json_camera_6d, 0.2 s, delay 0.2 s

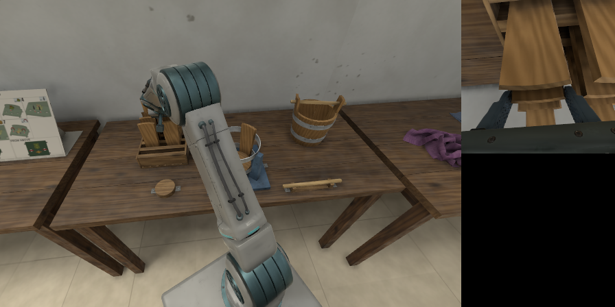R -273 -165 867, -8 10 99, -99 9 -9, 74. Base. Camera 678, 0 -70 -71
{"arm": {"position": [-0.273, -0.165, 0.867], "rotation": [0.095, 0.991, -0.089, -0.992, 0.087, -0.088], "gripper": 0.074}, "base": [0.000, 0.000, 0.000]}

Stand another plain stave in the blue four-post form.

{"arm": {"position": [-0.273, -0.203, 0.832], "rotation": [0.095, 0.991, -0.090, -0.992, 0.087, -0.089], "gripper": 0.060}, "base": [0.000, 0.000, 0.000]}
